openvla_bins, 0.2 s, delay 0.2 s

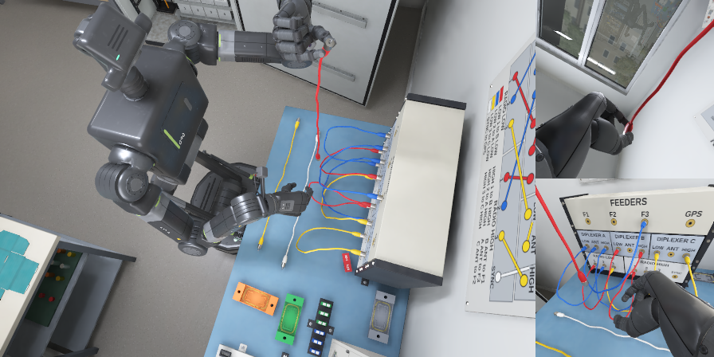R 100 27 996, 27 -33 91, 95 24 -20, 15, tips 15 26 124, 15 68 125, 6 44 74, -10 40 66, -22 39 60. L 94 -218 543, 57 46 -69, 73 -67 15, 2, tips 14 -35 124, 16 -59 125, 6 -45 64, -10 -43 57, -22 -42 52. Base. Camera 1150, -12 -34 -93

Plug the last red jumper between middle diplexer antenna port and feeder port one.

127 126 124 128 128 128 40 128 128 128 128 128 128 128 128 128 128 128 128 128 128 128 124 127 129 128 128 128 0 128 128 128 128 128 128 128 128 128 128 128 128 128 128 128 128 128 128
